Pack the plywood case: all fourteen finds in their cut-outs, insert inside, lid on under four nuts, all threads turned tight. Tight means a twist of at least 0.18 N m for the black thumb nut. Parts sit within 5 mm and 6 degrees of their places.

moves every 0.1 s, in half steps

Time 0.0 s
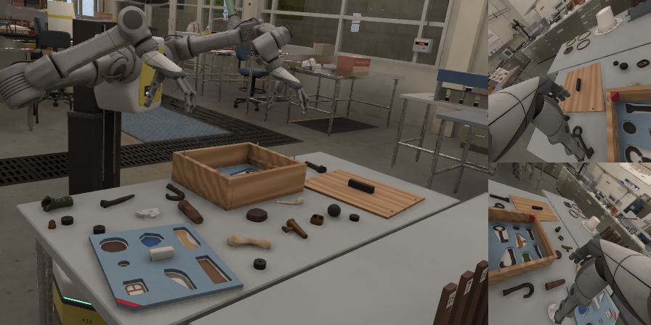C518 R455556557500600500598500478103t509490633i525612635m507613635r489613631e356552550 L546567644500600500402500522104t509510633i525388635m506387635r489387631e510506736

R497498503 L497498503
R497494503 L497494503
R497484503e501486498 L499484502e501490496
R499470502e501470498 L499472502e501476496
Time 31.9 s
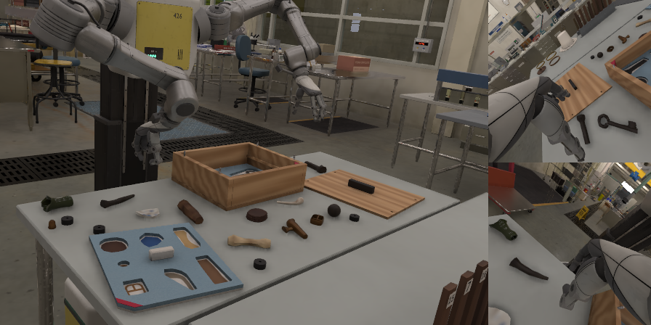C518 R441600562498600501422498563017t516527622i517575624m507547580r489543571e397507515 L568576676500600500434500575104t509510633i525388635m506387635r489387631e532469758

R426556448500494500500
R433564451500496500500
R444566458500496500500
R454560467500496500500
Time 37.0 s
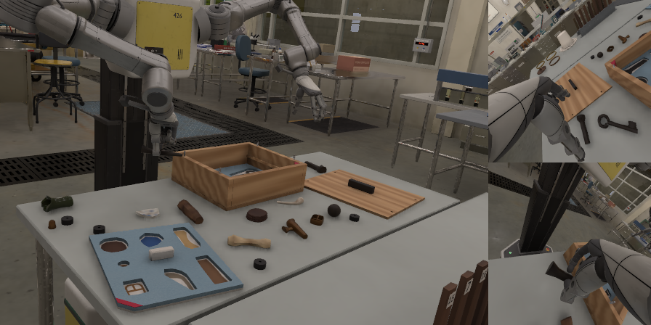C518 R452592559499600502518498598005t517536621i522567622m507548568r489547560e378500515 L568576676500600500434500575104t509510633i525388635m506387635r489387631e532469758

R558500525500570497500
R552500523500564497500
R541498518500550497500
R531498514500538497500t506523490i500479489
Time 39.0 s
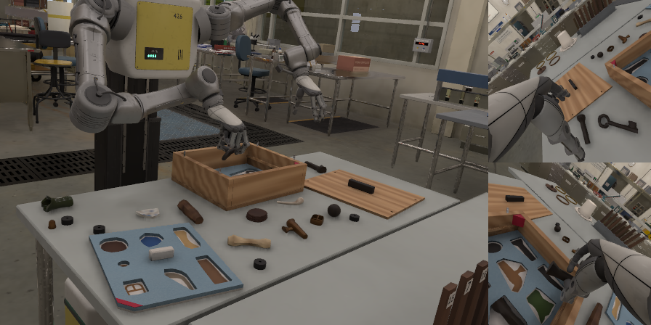C518 R502593580503600501582498443005t517536621i522567622m507548568r489547560e411560539 L568576676500600500434500575104t509510633i525388635m506387635r489387631e532469758

R535544521496544499500t509524489
R525564514497532500500t509524489
R515580508499522499500t509524489e512534543
R506582505499512499500t509524489e497526530
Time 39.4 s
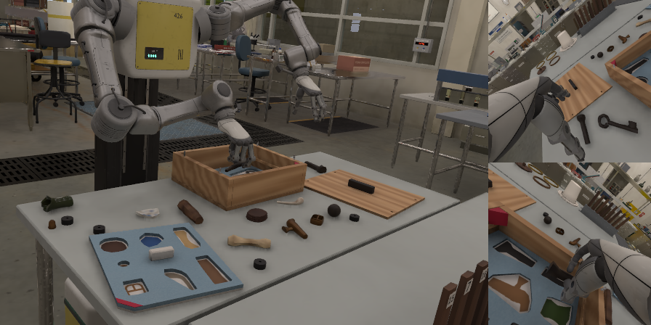C518 R508606583502600499565498424005t517536621i522567622m507548568r489547560e418569551 L568576676500600500434500575104t509510633i525388635m506387635r489387631e532469758

R500572503t510524489e493522520
R497554503t510524489e492516515
R497534500t510524489
R497518500t510524489
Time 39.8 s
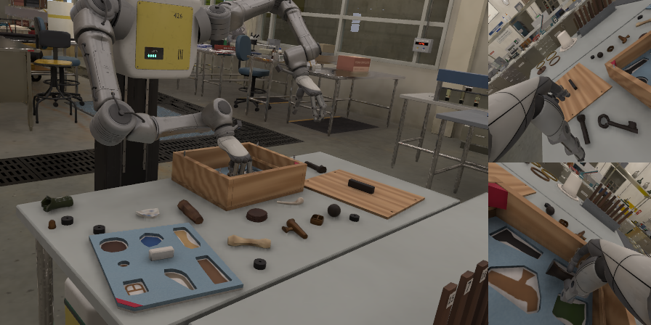C518 R509617583503600499563497423005t517537621i522568622m507549568r489547560e417572554 L568576676500600500434500575104t509510633i525388635m506387635r489387631e532469758

Rt510524489
Rt510524489
Rt511524489
Rt511524489
Rt511524489
R497498500t511524489
R494504500t511524489
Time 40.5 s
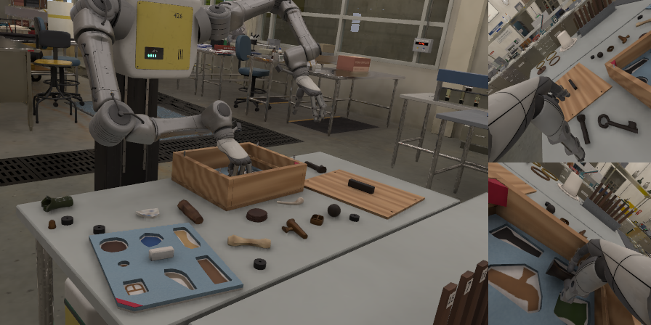C518 R509619583503600499564497423005t517537621i522568622m507549568r489547560e416572554 L568576676500600500434500575104t509510633i525388635m506387635r489387631e532469758

R490512499t511524489
R491514498t511524489
R494514497t509518492i500481491
R497508500t503506498i499494498
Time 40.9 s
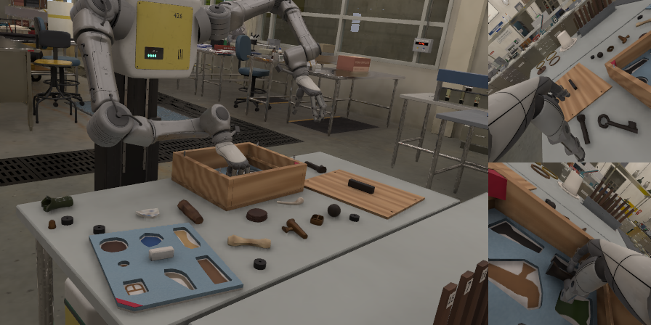C518 R508623582503600499563497423005t517536621i523568623m507549568r489547560e415573555 L568576676500600500434500575104t509510633i525388635m506387635r489387631e532469758

Rt500499500i499500500
Ri500501500
hold
Rt500500499i501500499
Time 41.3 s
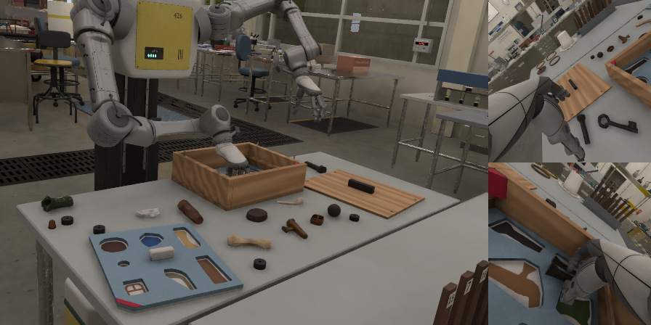C518 R508623583503600499563497423008t517534622i522570623m507548568r489547560e415574555 L568576676500600500434500575104t509510633i525388635m506387635r489387631e532469758

Rt499498499i500502499
Rt499496499i500504499
Ri500503500m500500501
Rt499496501i497501501m500499506r500498505
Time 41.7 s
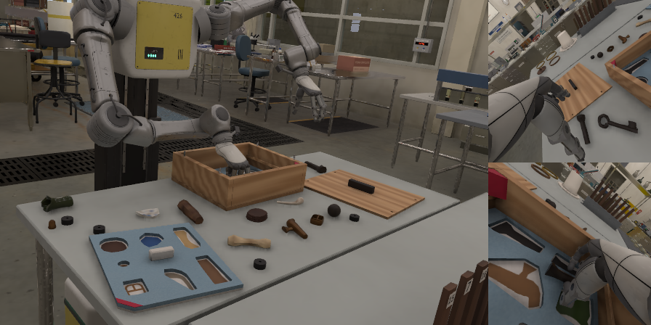C518 R508623583503600499563497423014t517531621i522573623m507548568r489547560e415574555 L568576676500600500434500575104t509510633i525388635m506387635r489387631e532469758

Rm500498508r500497507
Ri497500501m500498508r500498508
Ri498500500m500500506r500499506
Rm500501504
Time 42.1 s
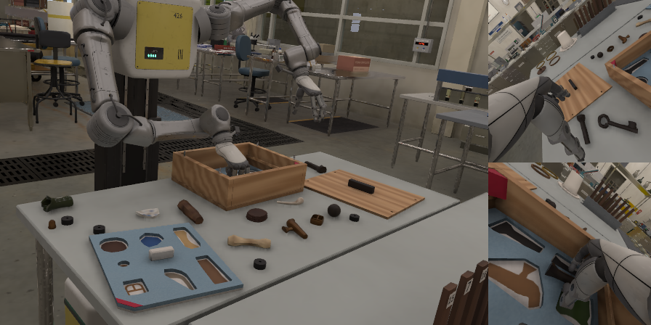C518 R508623583503600499563497423015t516529622i518573623m507547578r489544570e415574555 L568576676500600500434500575104t509510633i525388635m506387635r489387631e532469758

Ri499500500r500500502
R497498500r500500501
R497494500m500500501
R497488500501500501500
R497478500
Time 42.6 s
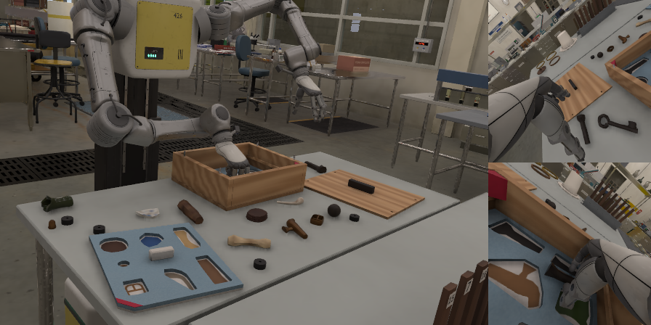C518 R508622583503600499564497423015t516529622i518573624m507547580r489544571e415573555 L568576676500600500434500575104t509510633i525388635m506387635r489387631e532469758

R499472499502500504500
R499476499e514488494
R499482501501496501500e509486490
R497490500501472501500e494476468
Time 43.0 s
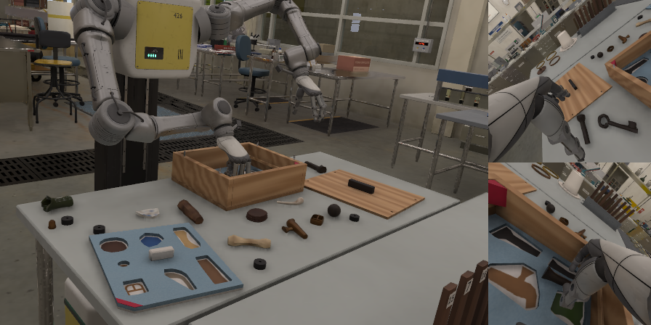C518 R508617583501600500564500423015t516529622i518573624m507547580r489544571e416571553 L568576676500600500434500575104t509510633i525388635m506387635r489387631e532469758

R497496500501444501500e479460446
R497498497500420500500
R497500497500406500500e470424420
R497498497501398499500
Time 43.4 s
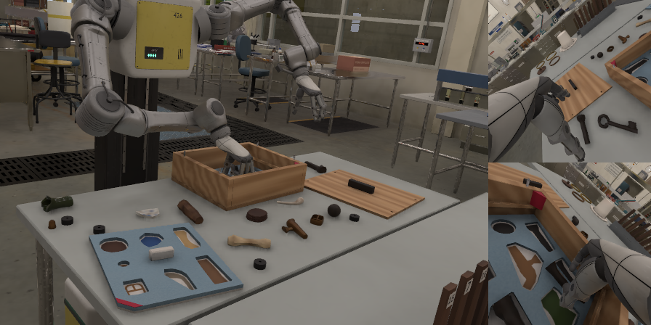C518 R508617583499600499594500466015t516529622i518573624m507547580r489544571e411560540 L568576676500600500434500575104t509510633i525388635m506387635r489387631e532469758

R497496500503398500500
R496496502503398500500e528378436
R497498500503400500500
R499496499504410501500
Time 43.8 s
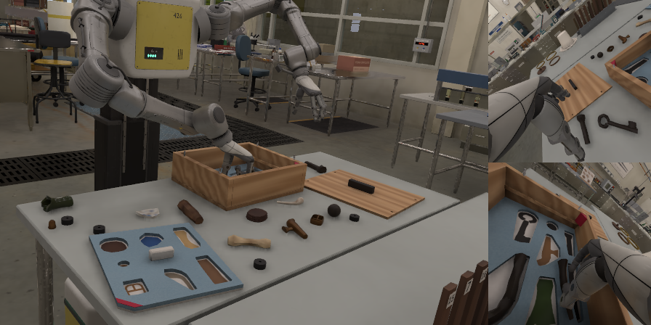C518 R507618583499600499593501538015t516529622i518573624m507547580r489544571e416537527 L568576676500600500433500575104t509510633i525388635m506387635r489387631e532469758

R499494499503426500500
R494494500500458497500
R490496505497484495500
R481502515490496491500
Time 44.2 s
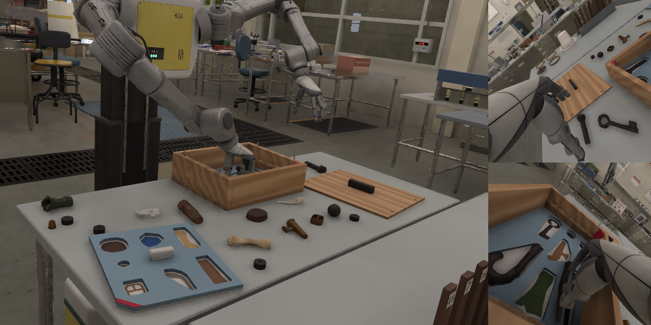C518 R507617584501600498575500567015t516529622i518573624m507547580r489544571e426520525 L568576676500600500434500575104t509510633i525388635m506387635r489387631e532469758

R479506521487500488500
R484518518488500489500
R491526510493500493500
R499526504
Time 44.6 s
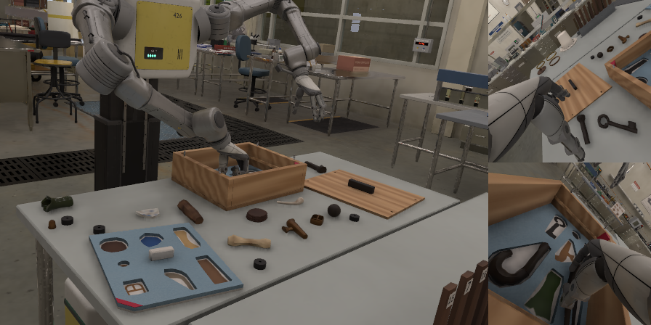C518 R504620587509599490574500567015t516529622i518573624m507547580r489544571e419532526 L568575676500600500434500575104t509510633i525388635m506387635r489387631e532469758

R503518497
R506508490
R509500484
R512500481
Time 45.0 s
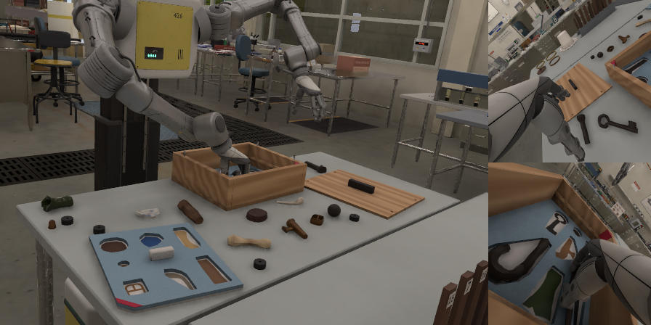C518 R506623585509599490574500567015t516529622i518573623m507547580r489544571e420533527 L568576676500600500434500575104t509510633i525388635m506387635r489387631e532469758

R513500482
R515500484i499501501
R513500482i499502501
R510500485
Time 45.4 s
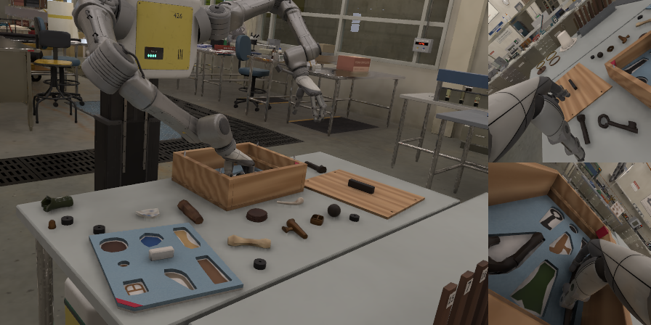C518 R509623581509599490574500567015t516529622i518572623m507547580r489544571e422530527 L568576676500600500434500575104t509510633i525388635m506387635r489387631e532469758

R508500488
hold
Ri499502501
hold
hold
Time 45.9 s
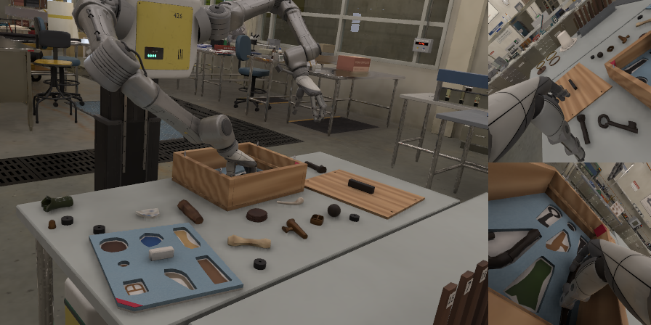C518 R511623580509599490574500567015t516529622i517573623m507547580r489544571e424529527 L568576676500600500434500575104t509510633i525388635m506387635r489387631e532469758

R497492500
R497484500
R499468501
R499450501i500499499
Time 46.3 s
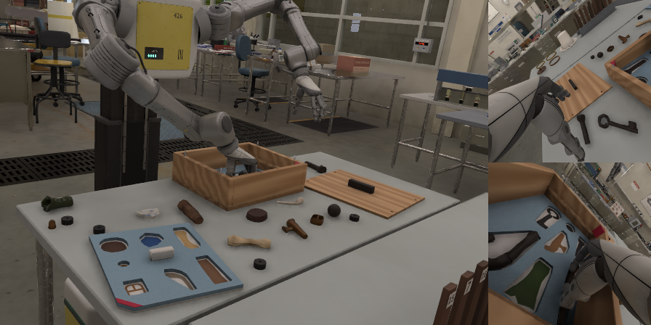C518 R511620580509599490574500567016t516529622i517575624m507547580r489544571e424527526 L568576676500600500434500575104t509510633i525388635m506387635r489387631e532469758

R496430502
R497418500
R497412500501500501500e511414488
R499414499504500504500
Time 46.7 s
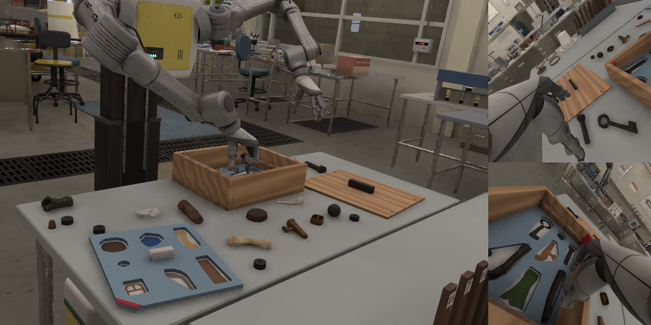C518 R511604580509599490574500567016t516529622i517574623m507547580r489544571e424513523 L568576676500600500434500575104t509510633i525388635m506387635r489387631e532469758

R499426499510500509500
R499442499515500513500
R500458500513500512500
R500472500509500508500
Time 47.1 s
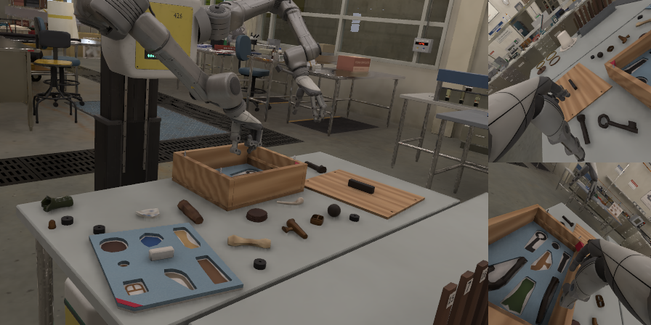C518 R511591580502600498574500567016t516529622i517574623m507547580r489544571e429493524 L568576676500600500434500575104t509510633i525388635m506387635r489387631e532469758

R499486499
hold
hold
hold
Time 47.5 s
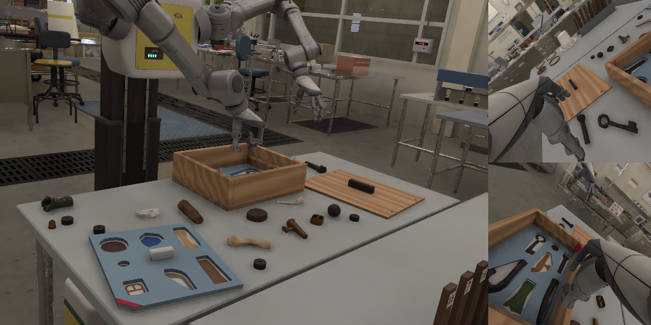C518 R511590580500600500574500567016t516529622i517574623m507547580r489544571e431488526 L568576676500600500434500575104t509510633i525388635m506387635r489387631e532469758

hold
hold
B501502504
B505508516
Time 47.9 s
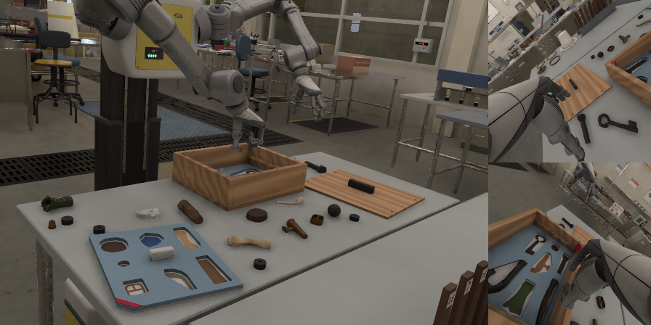C518 R512590580500600500574500568016t516529622i517574623m507547580r489544571e432488526 L568575677500600500433500574104t509510633i525388635m506387635r489387631e532469759

B511516532
B517524548
B520530560
B522534568
